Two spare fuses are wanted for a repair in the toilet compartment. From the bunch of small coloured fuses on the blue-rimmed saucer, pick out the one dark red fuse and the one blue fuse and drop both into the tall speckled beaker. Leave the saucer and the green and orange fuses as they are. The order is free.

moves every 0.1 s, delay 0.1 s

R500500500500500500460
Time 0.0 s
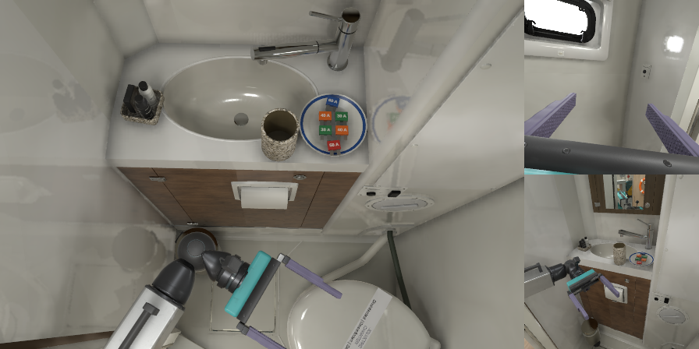C573 R527726242586507449449503414128e454719256

R501499504499497498460
R503499511498493496460
R505498517497488494500
R507497522496485492500
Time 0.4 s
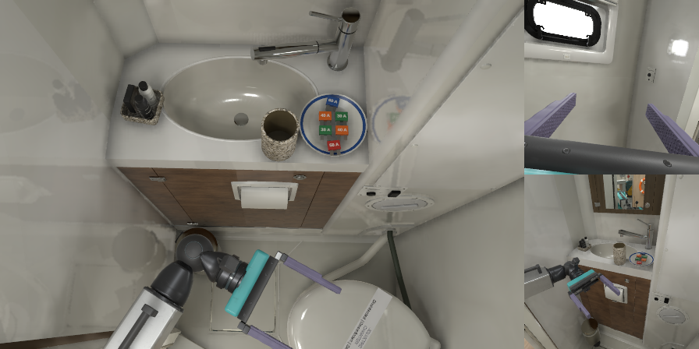C573 R528725246590502457457504410114e452722254

R506497524496483492460
R506498526497481493460
R506498526498481493470
R506499526499481494500
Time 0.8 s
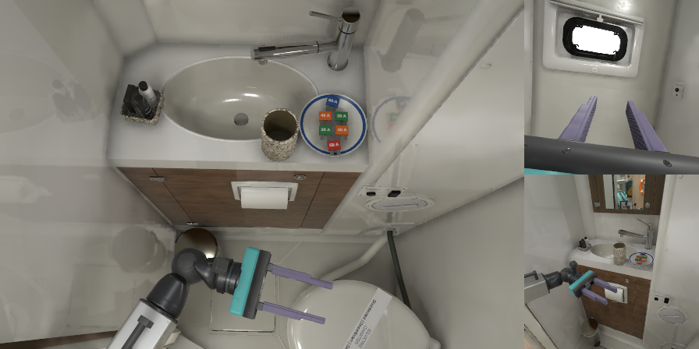C573 R530724256598490481482503402044e449728248

R506500528499480496500
R506500528500480497500
R505500528500480498500
R505500529499480500500
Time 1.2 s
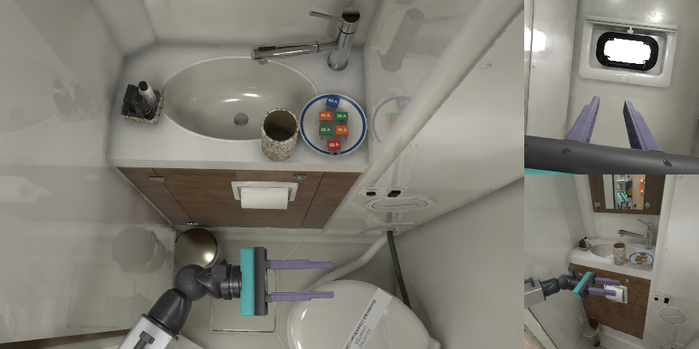C573 R533724268598485509509503400044e451731241

R505500529499480502500
R504501529499480503500
R504502529499480503500
R504502529498480504500
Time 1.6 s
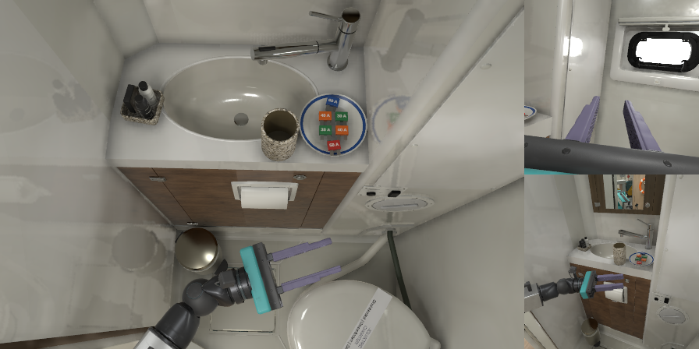C573 R534724280592488536537502407044e455729235

R504502529497481506500
R504501529496481506500
R503501530495481506500
R503503529494482506500
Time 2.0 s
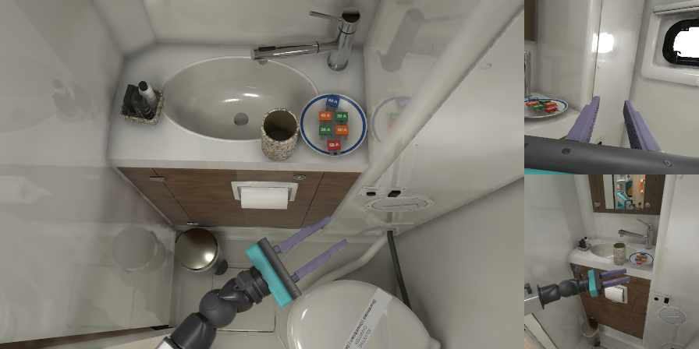C573 R536725292580498560560502420044e464724231

R503503529494482507500
R502503529493482507500
R502502528493482506500
R501502528493482505500
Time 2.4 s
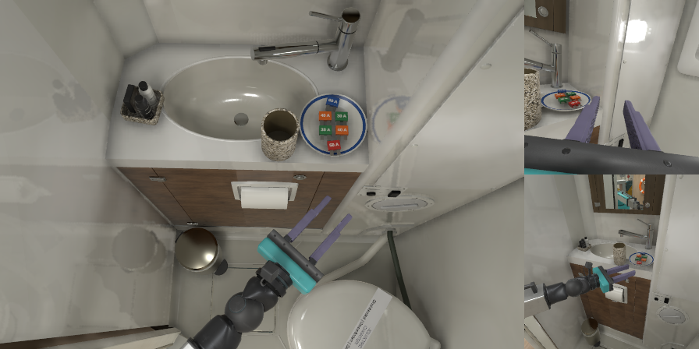C573 R537727304562511578578501437044e476717232

R502502527492482505500
R502502527491483505500
R502503526490483505500
R501504526490484505500
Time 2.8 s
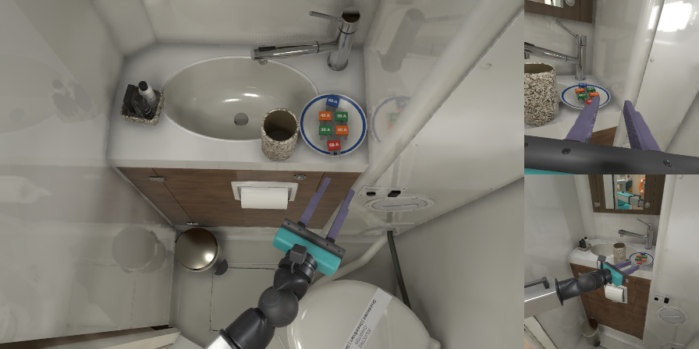C573 R538728316540525588591500458044e491710237

R501504525489484504500
R502504524488485504500
R502503523487486503500
R502504522486486503500
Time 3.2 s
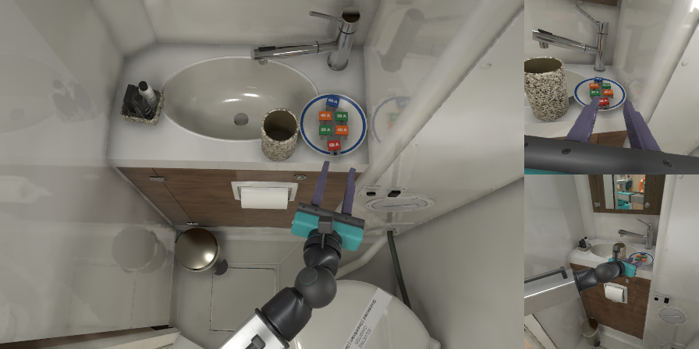C573 R538729326519542589598500479044e506701247

R502504521485487502500
R503504520484489502500
R502504518485491501500
R502502514487493501500
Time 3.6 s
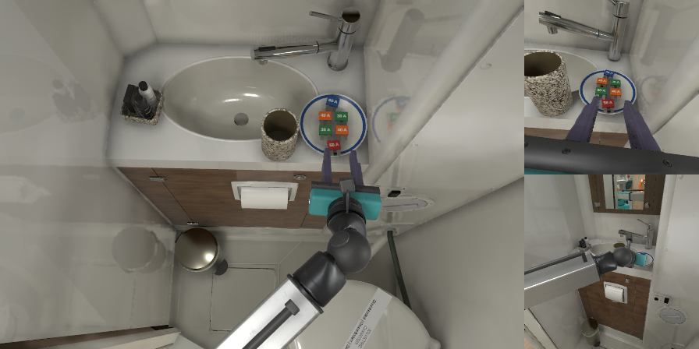C573 R539731334504560580600500495044e518691261

R502502509491495500500
R501501504495498500500
hold
R499499500500500500500
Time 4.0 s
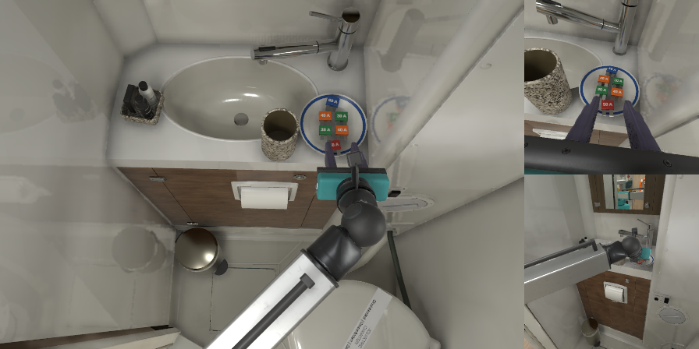C573 R540732336501567574600500499044e521687267

hold
R500501502500500500496
R499508507500499500500
R498516513
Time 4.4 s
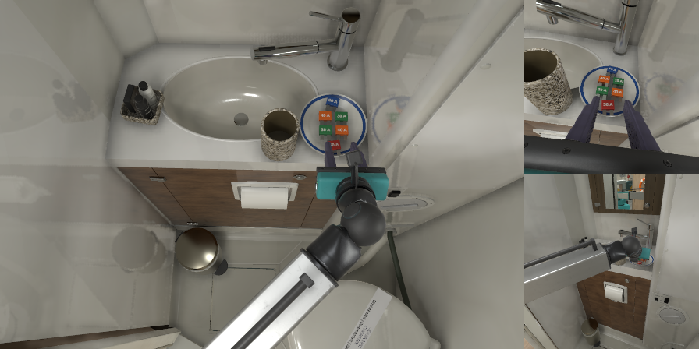C573 R539733337500567574600500500044e521688268

R498521515501499500500
R498522513501499500500
R499519507
R500514503
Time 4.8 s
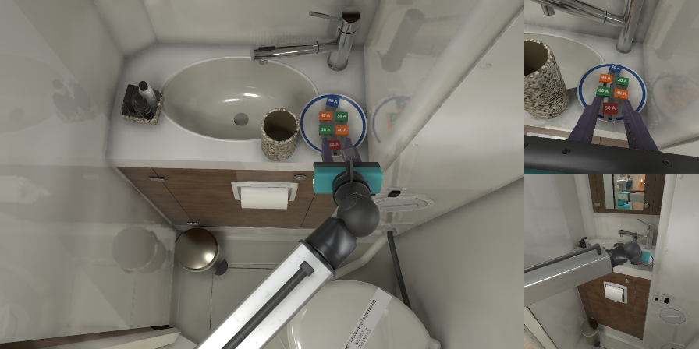C573 R538741343499567575600500501040e522696273

R500508500
hold
R500500500
R500500500
R500500500500500500497
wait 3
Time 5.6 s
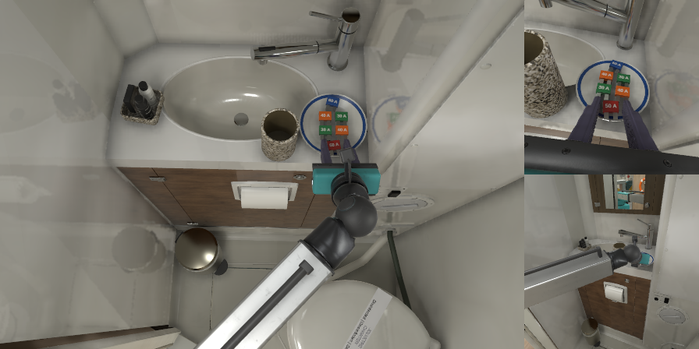C573 R538743343499567575600500501040e521698273

hold
R500500500500500500497
hold
R500500500500500500497
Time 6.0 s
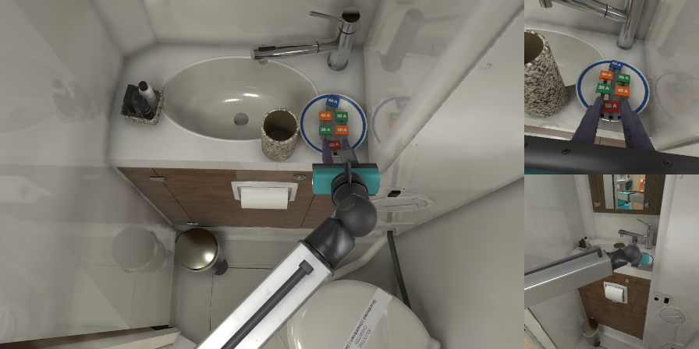C573 R538743343499567575600500501034e521698273

hold
R500500500500500500497
hold
R500500500500500500497
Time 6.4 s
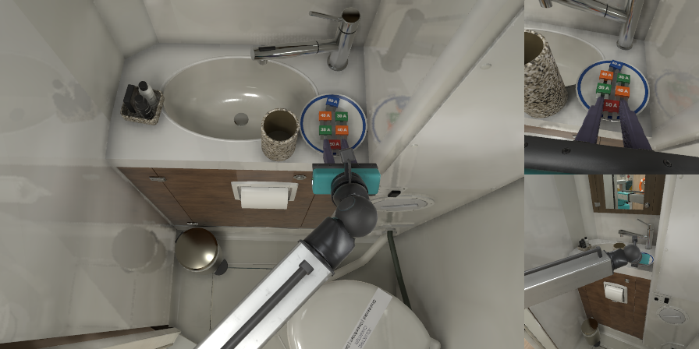C573 R538743343499566575600500501028e521698273

hold
hold
R500500500500500500497
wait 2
R501488499
R501474497499502500500
R501459495499503500500
R499451495500503500500
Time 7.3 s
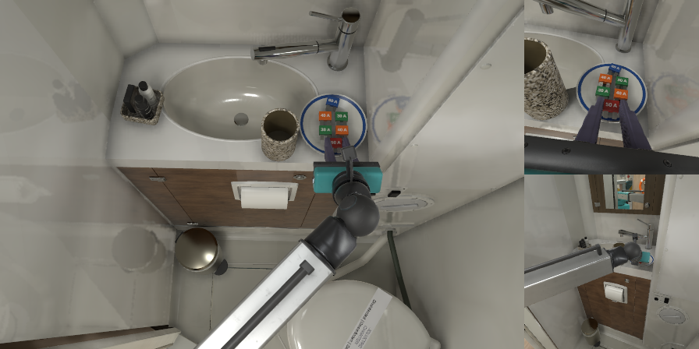C573 R539737342500567574600500499028e521690272

R493449497500504500500
R483453500499505500500
R467466505499505500500
R455481509500505500500
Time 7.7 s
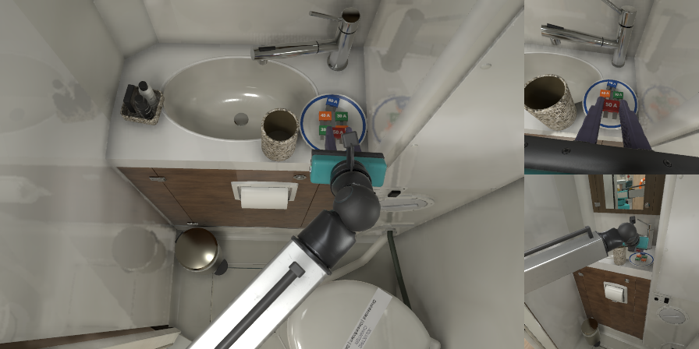C573 R534717341505568574600500493028e511673272

R450493511500505500500
R450499511500504500500
R456505508499503500500
R466509506500502500500
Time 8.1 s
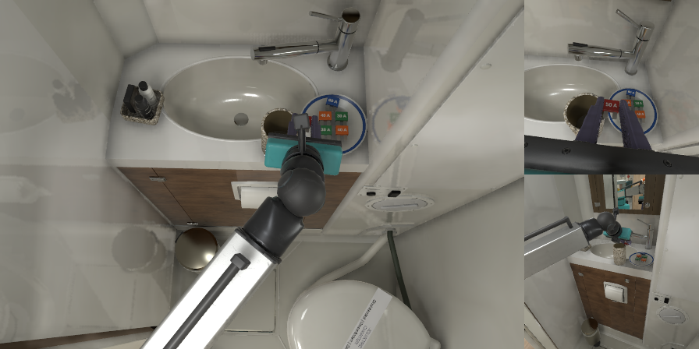C573 R514714345510568573599500487028e490672275

R481507503500501500500
hold
hold
hold
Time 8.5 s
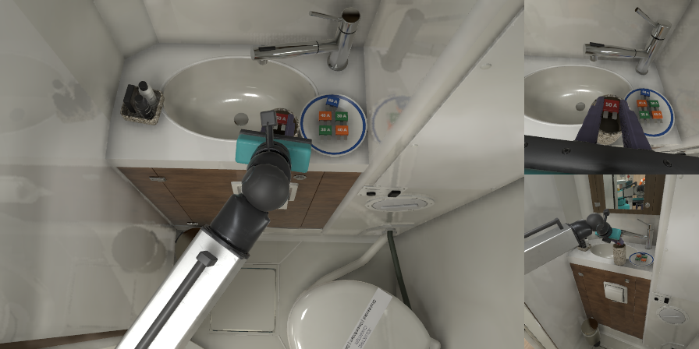C573 R507716346511568573599500485028e485674275

hold
R500500500500500500540
R500500500500500500540
R500500500500500500540
R500500500500500500540
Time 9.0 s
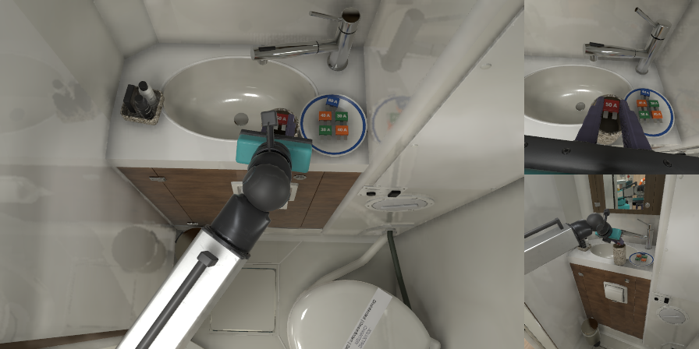C573 R507716346511568573599500486038e485674275

R500500500500500500540
R500500500500500500530
hold
hold
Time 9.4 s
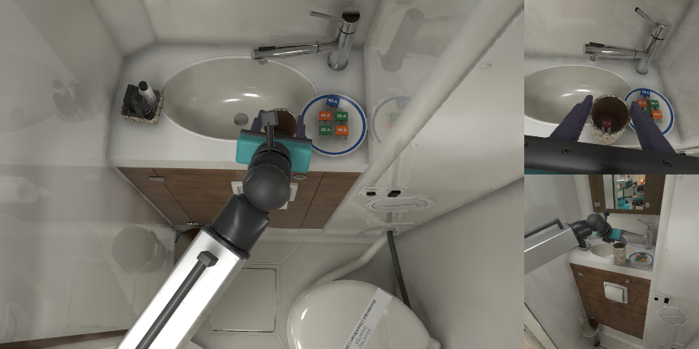C573 R507716346511568573599500486082e485674275

hold
hold
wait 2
R515495498503500500460
R531489497506500499460
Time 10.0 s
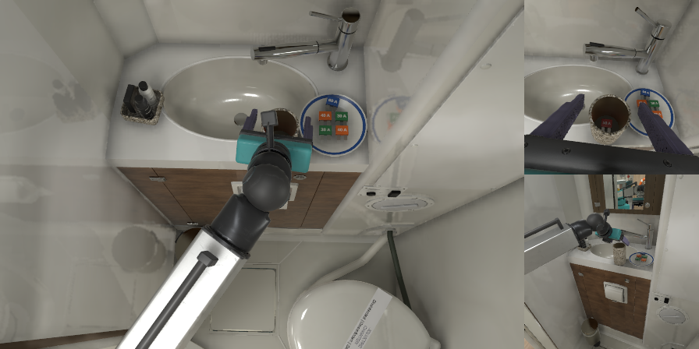C573 R507716346511568573599500486098e487674275

R545486496509500498460
R549487499511500498460
R548498508513500498500
R543511519516500497500
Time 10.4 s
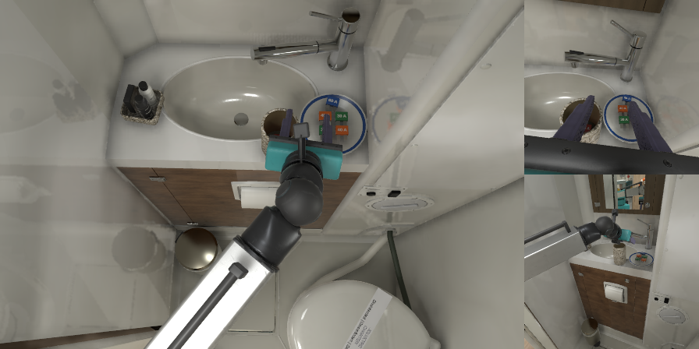C573 R525711345512557581599500485058e503677270

R534522528518500496500
R526529531518500496500
R515536529516500497500
R507541525513500498500
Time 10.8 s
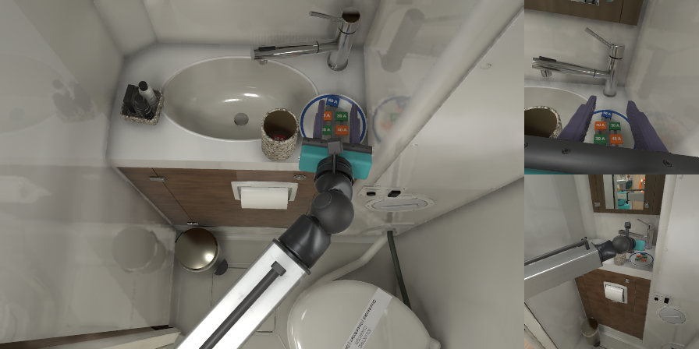C573 R539721357514536592599499486056e513701274

R499539518510500498500
R495532512508500498500
R495519506
hold
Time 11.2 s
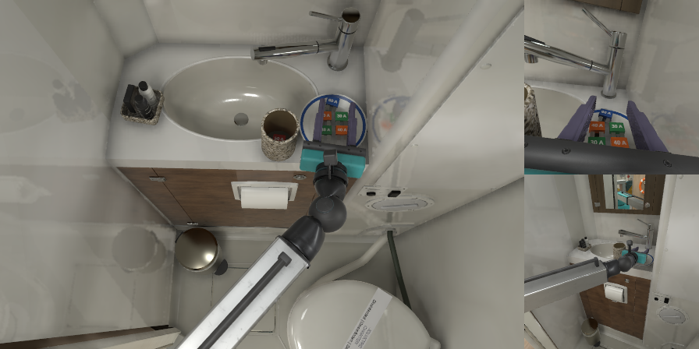C573 R538736364514523596599498486056e512719278

R500500500
hold
hold
R500502505499500500480
R499504509
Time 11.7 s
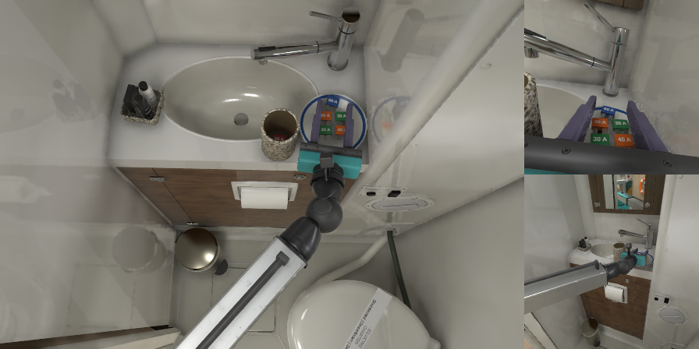C573 R538736364514523596599498486056e512719278

R499506510499501501500
R499506508
R499505505
R500505503
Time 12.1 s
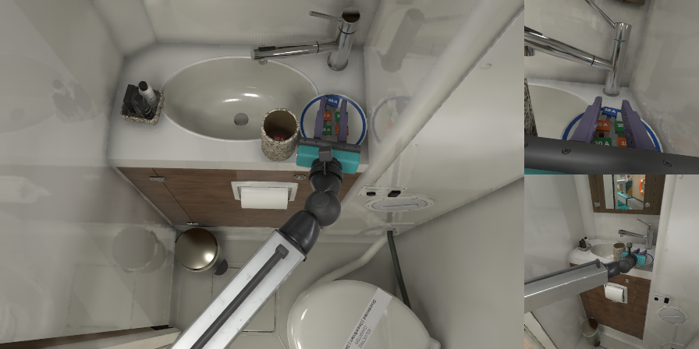C573 R538739368515524596599499485036e511721282

R500506502
R500507501
R500506500
R500504500
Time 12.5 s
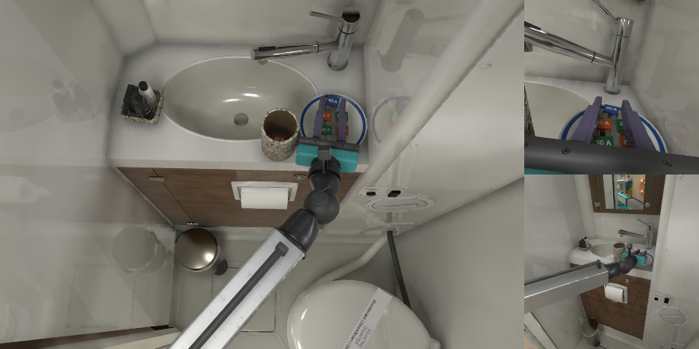C573 R538741368515524596599499485036e511723282

hold
hold
hold
R500500500499500500497
hold
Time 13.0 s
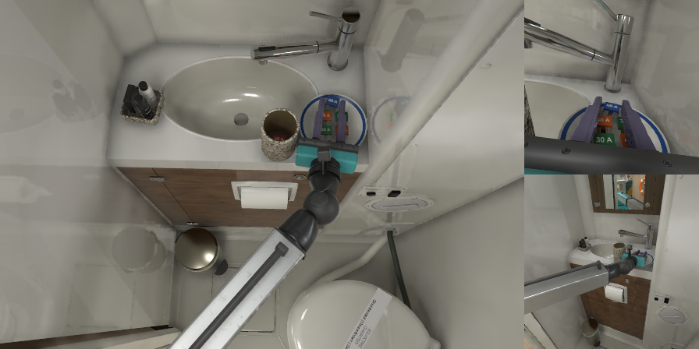C573 R538742368515524596599499485036e511723282

hold
R500500500500500500497
hold
R500500500500500500497
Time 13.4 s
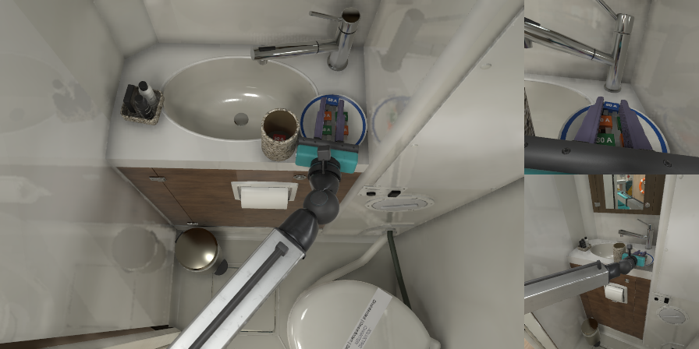C573 R538742368515525596599499485030e511723282

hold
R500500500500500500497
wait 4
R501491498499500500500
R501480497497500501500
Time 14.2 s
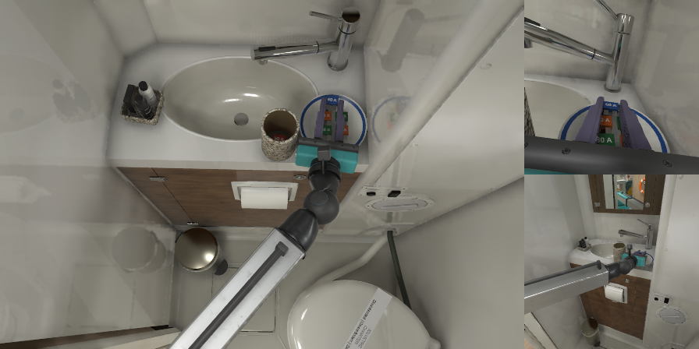C573 R538742368515525596599499485029e511722282

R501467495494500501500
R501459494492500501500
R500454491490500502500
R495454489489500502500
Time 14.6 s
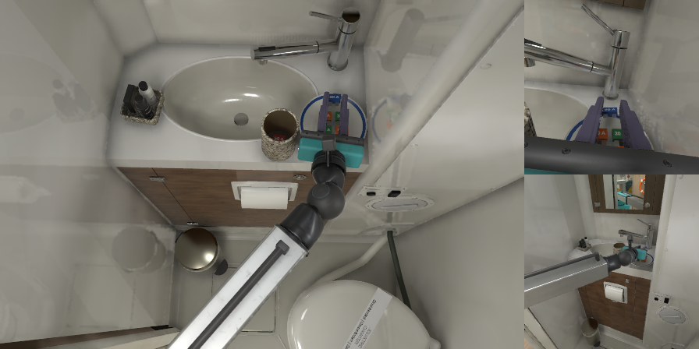C573 R538728366515533593599499485026e512702282

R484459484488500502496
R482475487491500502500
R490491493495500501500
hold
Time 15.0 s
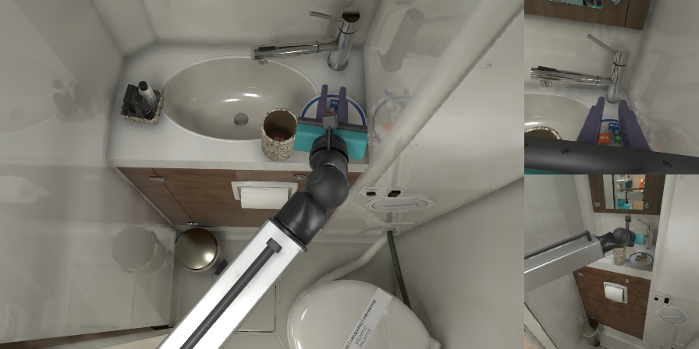C573 R533714361514546588599499485026e508684281

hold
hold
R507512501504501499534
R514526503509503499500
